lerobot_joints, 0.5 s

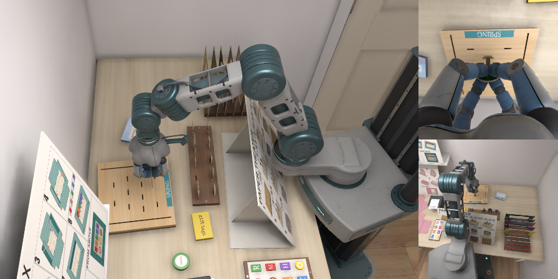R joints 21 -2 24 100 0 57 -48, 588 -187 936, -1 0 -100, 87 49 -1, 4, tips 0 -11 156, 11 0 157, 0 12 157, -12 0 156. Torso joints 588. Base. Camera 776 471 2017, -29 -52 -80, -91 40 7
{"j1.pos": 20.7, "j2.pos": -1.8, "j3.pos": 23.8, "j4.pos": 99.9, "j5.pos": 0.3, "j6.pos": 56.8, "j7.pos": -48.4, "grip.pos": 2, "thumb_x.pos": 0.0, "thumb_y.pos": -11.2, "thumb_z.pos": 156.2, "index_x.pos": 11.3, "index_y.pos": 0.0, "index_z.pos": 156.9, "middle_x.pos": 0.0, "middle_y.pos": 11.5, "middle_z.pos": 156.8, "ring_x.pos": -11.9, "ring_y.pos": 0.0, "ring_z.pos": 156.1, "t1.pos": 588.5, "forward.pos": 0.0, "left.pos": 0.0, "turn_left.pos": 0.0}

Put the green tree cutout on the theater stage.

{"j1.pos": 17.6, "j2.pos": -2.0, "j3.pos": 46.3, "j4.pos": 61.7, "j5.pos": 0.4, "j6.pos": 72.3, "j7.pos": -47.1, "grip.pos": 0, "thumb_x.pos": 0.0, "thumb_y.pos": 1.6, "thumb_z.pos": 149.3, "index_x.pos": -10.1, "index_y.pos": 0.0, "index_z.pos": 143.1, "middle_x.pos": 0.0, "middle_y.pos": -9.8, "middle_z.pos": 143.1, "ring_x.pos": 6.8, "ring_y.pos": 0.0, "ring_z.pos": 145.3, "t1.pos": 588.5, "forward.pos": 0.0, "left.pos": 0.0, "turn_left.pos": 0.0}
